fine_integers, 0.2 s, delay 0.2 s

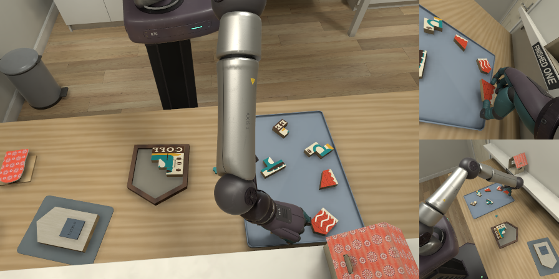R 680 188 59, 0 0 -100, 29 96 0, 26, tips 17 19 107, 17 75 108, 6 44 68, -10 40 60, -21 40 55. Base. Camera 856 9 750, -55 7 -83, 19 98 -4
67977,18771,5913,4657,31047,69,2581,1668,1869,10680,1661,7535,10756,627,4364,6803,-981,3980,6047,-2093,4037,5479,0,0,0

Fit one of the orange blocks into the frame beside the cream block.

63169,12699,7678,16274,27071,149,1106,1651,2535,10479,1758,6713,10537,628,4367,6364,-981,4080,5747,-2103,4053,5169,-24,6,-1
